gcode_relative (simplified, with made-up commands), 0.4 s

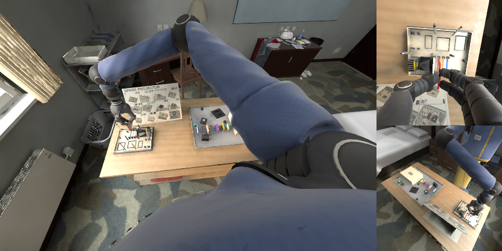R 792 106 967, 1 3 -100, 33 94 3, 0, tips 0 -11 176, 15 11 178, -15 11 177. Base. Head -26 53. Camera 126 -33 1645, 54 -26 -80, -43 -90 0

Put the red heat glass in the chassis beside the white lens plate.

G91 G1 X0.6 Y0.9 Z-50.8
